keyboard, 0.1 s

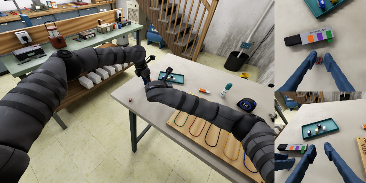R 172 466 548, 38 50 78, 90 0 -44, 21. L 69 521 615, 29 94 17, 51 0 -86, 19. Camera 551, 0 69 72, 100 0 0

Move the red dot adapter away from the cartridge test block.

L> f3
